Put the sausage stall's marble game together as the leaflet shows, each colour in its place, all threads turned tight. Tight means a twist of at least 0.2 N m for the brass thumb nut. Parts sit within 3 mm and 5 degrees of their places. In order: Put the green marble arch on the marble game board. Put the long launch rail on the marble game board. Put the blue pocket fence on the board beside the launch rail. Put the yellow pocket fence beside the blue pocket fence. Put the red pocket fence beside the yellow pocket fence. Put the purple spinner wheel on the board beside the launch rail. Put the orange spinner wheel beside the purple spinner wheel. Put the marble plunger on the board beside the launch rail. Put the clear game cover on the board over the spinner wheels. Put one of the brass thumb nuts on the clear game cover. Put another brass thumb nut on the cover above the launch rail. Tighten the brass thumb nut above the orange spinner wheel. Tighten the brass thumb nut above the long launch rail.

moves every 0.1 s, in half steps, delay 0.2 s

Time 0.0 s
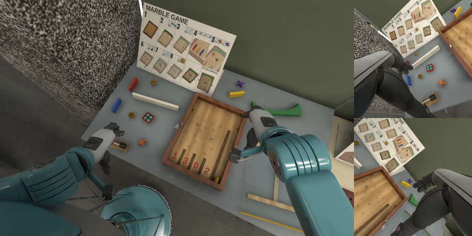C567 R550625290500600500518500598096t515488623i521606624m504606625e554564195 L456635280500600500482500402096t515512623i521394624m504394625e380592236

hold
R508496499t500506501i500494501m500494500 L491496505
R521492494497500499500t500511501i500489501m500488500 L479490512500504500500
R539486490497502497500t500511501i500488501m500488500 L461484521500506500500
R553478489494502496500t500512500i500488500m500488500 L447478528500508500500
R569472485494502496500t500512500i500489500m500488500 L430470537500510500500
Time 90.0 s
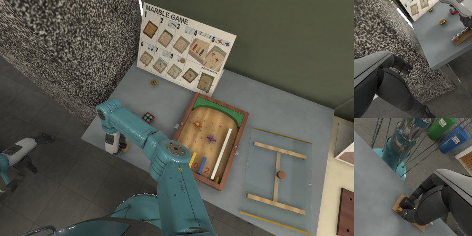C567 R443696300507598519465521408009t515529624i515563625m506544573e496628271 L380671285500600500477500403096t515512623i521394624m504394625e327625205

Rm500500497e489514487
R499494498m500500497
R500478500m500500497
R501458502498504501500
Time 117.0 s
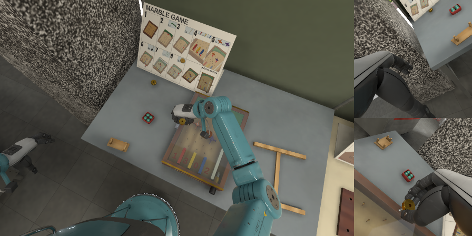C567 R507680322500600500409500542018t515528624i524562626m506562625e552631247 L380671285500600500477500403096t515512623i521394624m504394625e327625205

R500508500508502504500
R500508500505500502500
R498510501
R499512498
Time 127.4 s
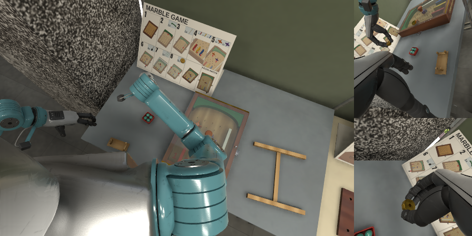C567 R471671351500600500493500600018t515528624i524562625m506562624e525646280 L407671310500600500409500458096t515512623i521394624m504394625e330626256

B493474458
B490467446
B488462437
B487459432
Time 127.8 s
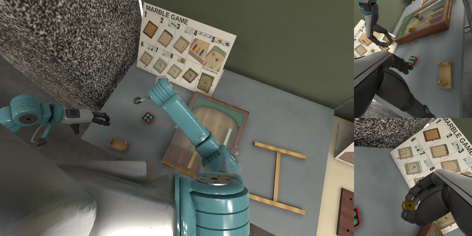C567 R491671346500600500503500600018t515528624i524562625m506562624e535646273 L424671312500600500406500467096t515512623i521394624m504394625e339626264

B486458429
B486458430
B487461435
B489466442
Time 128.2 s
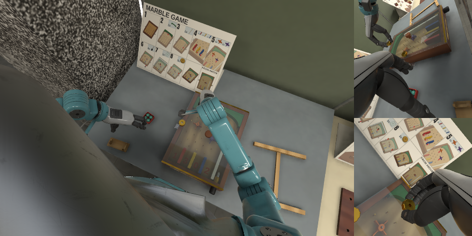C567 R533671330500600500524500597018t515528624i524562625m506562624e560646249 L460671310500600500401500488096t515512623i521394624m504394625e365626281

B491472452
B494479465
B497487479
hold
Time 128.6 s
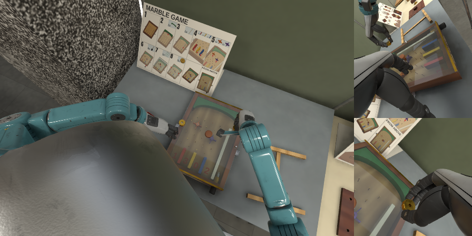C567 R562671310500600500539500592018t515528624i524562625m506562624e576646225 L487671303500600500400500505096t515512623i521394624m504394625e391626291

Ri498489496m500494498
hold
R500500500
hold
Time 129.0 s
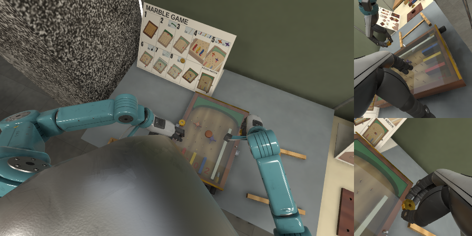C567 R565671307500600500542500591018t515528624i523562625m506562624e579646219 L490671302500600500400500507096t515512623i521394624m504394625e396626292

hold
hold
hold
hold
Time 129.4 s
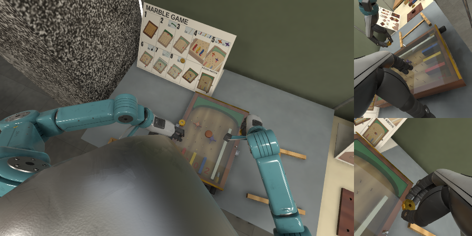C567 R566671307500600500542500591018t514528624i523562625m506562625e579646219 L490671302500600500400500507096t515512623i521394624m504394625e396626292

R494500483
R487502464
R484516451
R484532451
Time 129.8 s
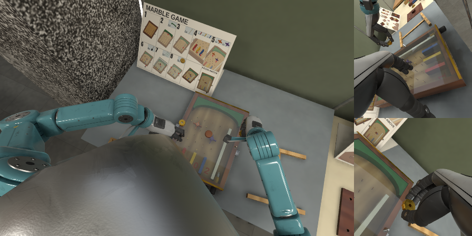C567 R565671305500600500542500591018t514528624i523562625m506562625e579647218 L490671302500600500400500507096t515512623i521394624m504394625e396626292

R488542468
R495540487498502501500
R499524498
R498508501500500500500
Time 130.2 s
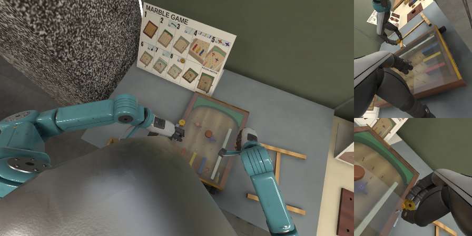C567 R562677297500600500542500591018t514528624i523562625m506562625e578649209 L490671302500600500400500507096t515512623i521394624m504394625e396626292

hold
hold
hold
R500502500502500499500
R501506497503500497500
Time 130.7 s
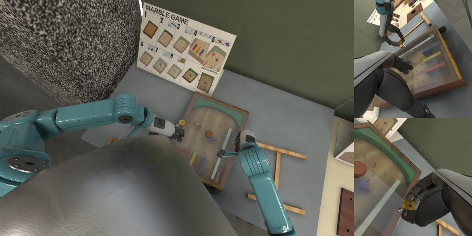C567 R562680297500600500542500591018t514528624i523562625m506562625e578649208 L490671302500600500400500507096t515512623i521394624m504394625e396626292

R501510497503500497500
R500510500
R500512500502500499500
R500512500
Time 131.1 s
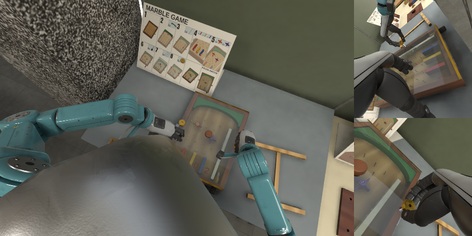C567 R562681297502600502542498591018t514528624i523562625m506562625e577649207 L490671302500600500400500507096t515512623i521394624m504394625e396626292

R500512500
R500510500
R500508500
hold
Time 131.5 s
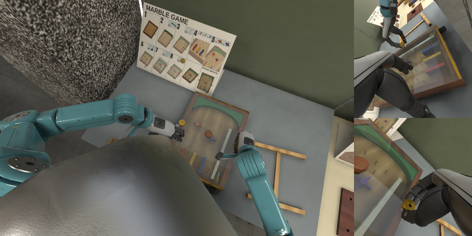C567 R562684297502600502542497591018t514528624i523562625m506562625e577650206 L490671302500600500400500507096t515512623i521394624m504394625e396626292

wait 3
Li501500500m501500500
Li502500500
Lm502500500
Li502500500
hold
hold
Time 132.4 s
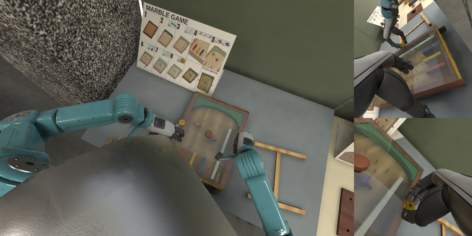C567 R562685297502600502542497591019t514528624i523562625m506563625e577650206 L490671302500600500400500507096t515512623i522395624m505394625e396626292

hold
R500502500t502513497i499492498m500496499 L508500510500476500500t500498501i500506501m500503500
R500504500t501504499i500497499m500499499 L517500522500452500500t500492501i500511501m500508500
Rt500499500i500501500m500501500 L522500526500438500500t500488501i500514501m500512500
R500502500t500499500i500501500m500501500 L523500528500434500500t500487501i500512500m500512500
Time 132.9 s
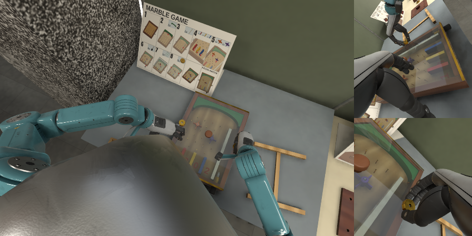C567 R562685297502600502542497591019t514528624i523562625m506563625e577650206 L491671303500600500400500496096t515511623i524398625m506395625e397626292

R500500500t500498500i499502500m500502500 L523500528500432500500t500490501i500511500m500512500
R500498500500498500500t500498500i500502500m500503500 L523500528502430499500t500495499i500511500m500512500
R500492500500488500500t500495500i500507500m500507500 L523500528502430499500t500497498i500511500m500512500
R500486500500476500500t501494500i500509500m500508500 L521500528501430502500t500493499i500511500m500512500
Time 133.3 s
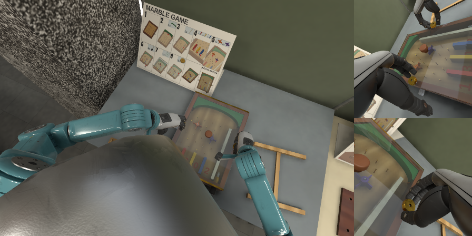C567 R562685297502600502542497591023t514526624i523564625m506565625e577650206 L496671309500600500413500450069t515496626i524414626m506410625e403635286

R502488499498458501500t501496500i500507500 L521500528501432502500t500490500i500505500m500511500
R500496500498442501500 L523502528501432502500t500489500i500504500m500505500
R500498500501434502500e575456500 L523504528503432501500t500489500m500504500
R502500499501432502500 L523506528502430499500t500498500i500504500
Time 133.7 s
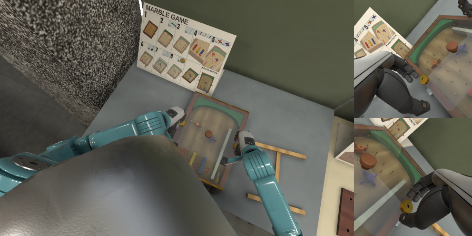C567 R562683297502600502520498598036t515521624i523573625m506573625e582647205 L501671315500600500448500414049t515489625i524425626m506425625e418646280

R503498501501434502500 L522510526500430500500t499500500i500501500
R501498502498434501500 L521516522501434502500t500500499
R500498500498432501500 L514522516501450502500t500492499i500503499m500503499
R502500499499432503500 L508524510501468502500t500497500i500499500m500499500
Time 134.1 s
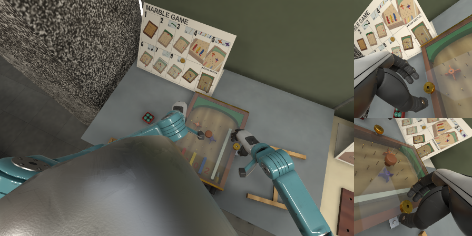C567 R562683297500600502472498596037t515520624i523573625m506573625e597638206 L505673320501600499496499400042t515484625i524428626m506427625e437651275

R501498502501432502500 L502518506500484500500t500498500i500501500m500501500
R501498502501432502500 Li500498500m500498500
R500498500500434500500 Lm500499500
R500500500500434500500
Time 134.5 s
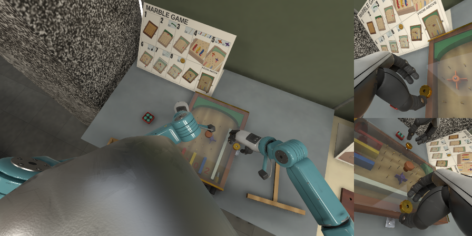C567 R562682297499600502430498571037t515520624i523573625m506573625e604630212 L507677322500600500518500402037t515480624i524428625m506428625e446651273

R500500500498432501500
R501498502498432501500
R498498501499432498500
R498500501499434498500
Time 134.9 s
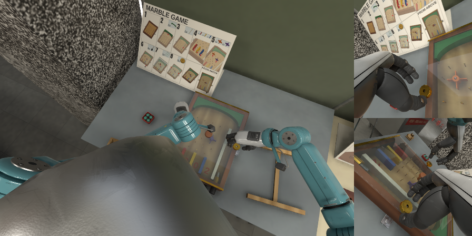C567 R562682297498600501405498530037t515520624i523573625m506573625e604627222 L507677322500600500517500402038t515480624i524427625m506427625e446651273

R500500500500434500500
R501498502500434500500
R500498500501432497500
R500498500501432497500
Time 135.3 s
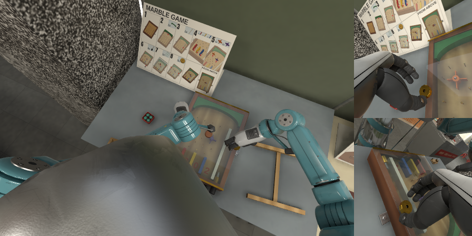C567 R562682297498600500401498488037t515520624i523573625m506573625e599624235 L507677322500600500517500402038t515480624i524427625m506427625e446651273

R500500500499434498500
R500500500499434498500
R500500500499434498500
R498500501500434500500
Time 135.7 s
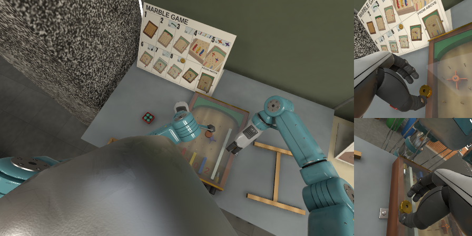C567 R562682297499600500422499438037t515520624i523573625m506573625e592621247 L507677322500600500517500402038t515480624i524427625m506427625e446651273

R498498501500434500500
R500498500502434499500e479470536
R500500500502434499500e487460533
R501498502502434499500e486462531
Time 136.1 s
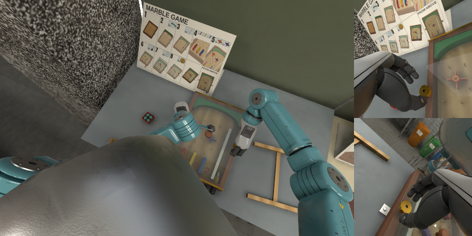C567 R562682297499600499460499408037t515520624i523573625m506573625e585618255 L507677322500600500517500402038t515480624i524427625m506427625e446651273

R498498501500436500500
R500494500500442500500e493478515
R499482498500464500500
R500472500e512468508
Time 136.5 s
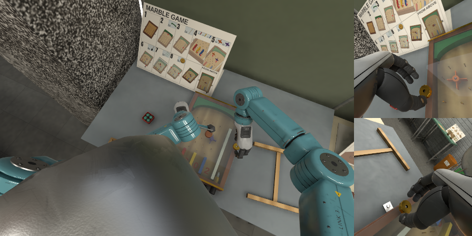C567 R562681297499600500501500400037t515520624i523573625m506573625e582611261 L507677322500600500517500401038t515480624i524427625m506427625e446651273

R500478500500498500500
hold
hold
hold
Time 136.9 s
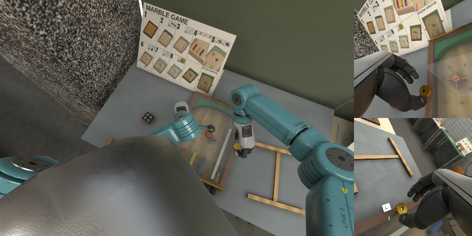C567 R562677297500600500518500402037t515520624i523573625m506573625e584605263 L507677322500600500517500401038t515480624i524427625m506427625e446651273

R499516498t500502500 L500516500
R497532499t500506500i500497500m500498500 L499532498t500495500i500502500m500502500
R498538501499500498500t500502500i500498500m501499500 L499538498t500499500
R500532500t500504500i500498500m500498500 L500532500t500496500e491500499
R500518500t500499500 L500520500t501490498i499505499m500505499
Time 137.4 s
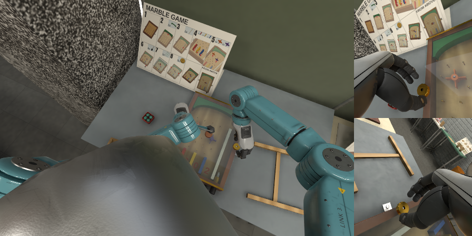C567 R562680296499600500517500402035t515522624i523573625m506573625e582607263 L507680322500600500517500402037t515479624i524427625m506427625e445652272

L500506500502500499500t500498500i500501500m500501500
R500500500t500498500 Lt500494499i500504500m500504499
Lt499505501i500498501m500498501
hold
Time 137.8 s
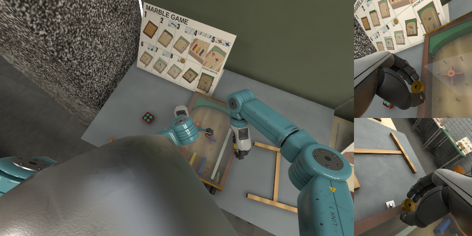C567 R562685297500600499517499402031t515524624i523571625m506571625e580609263 L507685322500600500517500402027t516473623i523431625m506430625e444652271

R500500500500502500500t500504500i500495500m500496500 L500500500500502500500t500504501i500504500m500503501
R501500502500506500500 L500500500500504500500
R503500501500518500500t500504500m500496500 L500500500500516500500m500505500
R500500500500534500500t500504500i500495500m501496500 L500500500500534500500i500505500m500505500
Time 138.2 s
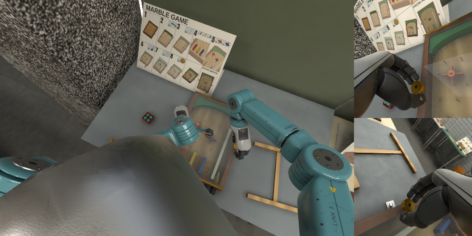C567 R562685297500600500517500401031t515523624i523570625m506570625e580609263 L507685322500600500517500401031t515476624i523431626m506430625e444652271

R500500500502560499500t500504500i500495500m501496500 L499502498500560500500m500505500
R500500500502584499500t500499500i500495500m500496500 L499500498498586501500i500499500m500505500
R500502500501600502500t501500500i500499500m500501500e546510468 L501500497498602501500t500496499i500502499m500501499e404466557
R500502500501606502500t501508498i499496499m499498499 L501500497500606500500t501489498i499505498m500504498
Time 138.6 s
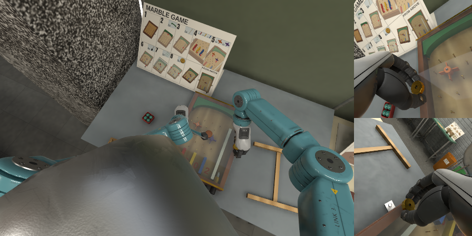C567 R562685297501600500492500400022t515528624i524565626m507565625e582610262 L507685322500600501492501400026t515477624i524436626m506436626e437651274

R500500500500608500500t502517495i499493497m500494497 L501500497499608498500t501482495i499509497m500507496
R500500500500608500500t502522493i498489496m499491496 L501500497497608499500t501481495i498511497m500509496
R500500500501608502500m500492497e571510422 L499498498497606499500m500509496
R499498498501606502500i498489497 L499498498497606499500t502483495i498511497m500510496
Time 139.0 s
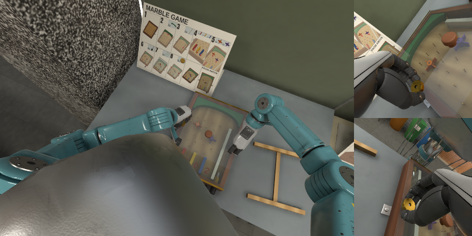C567 R562685297501600500426501433020t514529624i524564626m506564625e593613252 L507685322499600501426500433020t515471623i524436625m506437625e419642287

R499498498501606502500t503513497i499492498m500496499 L499498498498606501500
R500498500503608501500t504516496i498491498m500494499 L499498498498608501500
R500498500502604499500t504518495i498490497m500493498 L499498498498604501500
R499500498500596500500t504520494i498489496m500492497 L499498498497598499500
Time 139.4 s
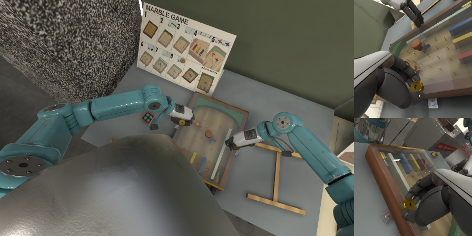C567 R562685297501600499400501505018t513529624i524563625m506563624e606615235 L507685322499600501400499504019t515471624i524437625m506437625e416629302

R497500499501590502500i498488496e509522439 L499498498498594501500
R495500498501590502500e485560431 L499498498500592500500
R496498500501594502500e462582431 L499498498500594500500
R498498501502600499500 L499498498500598500500
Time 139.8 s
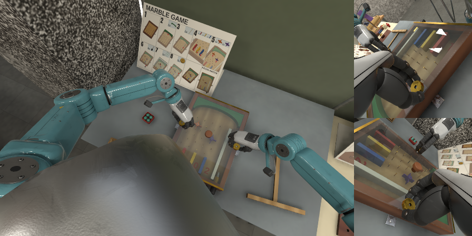C567 R562685297501600499427501569018t514529624i524563625m507563625e612616221 L507685322500600500428500569019t515471624i524437625m506437625e430625310

R498500501502606499500 L499498498501604502500
R498498501502608499500 L499498498501606502500
R498498501502610499500t506520494 L500498500501608502500
R498498501500610500500 L500498500503608501500
